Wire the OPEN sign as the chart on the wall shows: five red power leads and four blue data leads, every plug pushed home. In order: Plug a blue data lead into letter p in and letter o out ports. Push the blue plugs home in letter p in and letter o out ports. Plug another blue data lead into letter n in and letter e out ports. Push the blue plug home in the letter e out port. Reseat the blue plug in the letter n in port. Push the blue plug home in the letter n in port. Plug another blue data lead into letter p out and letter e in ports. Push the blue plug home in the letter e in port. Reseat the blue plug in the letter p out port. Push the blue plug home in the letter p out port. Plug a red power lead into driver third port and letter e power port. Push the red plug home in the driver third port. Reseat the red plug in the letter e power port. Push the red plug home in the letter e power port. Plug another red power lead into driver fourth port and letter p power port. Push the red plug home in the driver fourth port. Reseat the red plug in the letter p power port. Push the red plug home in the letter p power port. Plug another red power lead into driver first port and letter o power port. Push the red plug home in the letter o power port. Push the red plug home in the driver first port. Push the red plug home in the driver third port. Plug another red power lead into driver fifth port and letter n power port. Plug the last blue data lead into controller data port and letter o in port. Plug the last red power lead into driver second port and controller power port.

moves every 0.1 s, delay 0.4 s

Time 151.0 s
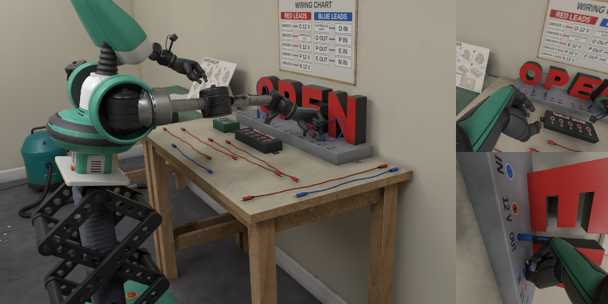C518 R578628679551571451572496569001t514535625i515560627m506543574r490540566l479539559e487579619 L467580742560571462446500416011t515472624i515435626m506457575r490460566l479460559e342567741

Rt503516495m500500497r500500497l501501497
Rm500500497
Rm500500497r500500497l500500498
hold
Rm500500497r500501497l500500498
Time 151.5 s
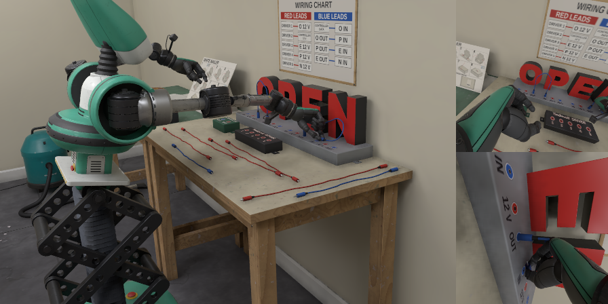C518 R578628679551571451572496569000t514537624i516558626m506543571r490540563l479539556e487579619 L467580742560571462446500416011t515472624i515435626m506457575r490460566l479460559e342567741

hold
Rm500500497l500501498
Rm500500497r499501498
R500501499
R499494498500496500500
R497486495500491500500m500501499r500502499l500501500
R495481491500486500500
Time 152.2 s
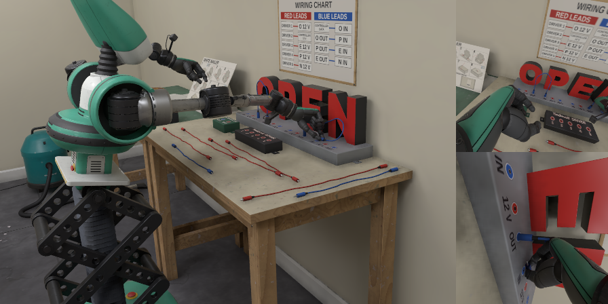C518 R578628679551571451572496569000t514537625i516558626m506544566r490541558l479540552e487579619 L467580742560571462446500416011t515472624i515435626m506457575r490460566l479460559e342567741

R492482488500483501500e520478453
R490486486500482501500e516480453
R490489486500482501500
R490493486500482501500
R491494486500482501500
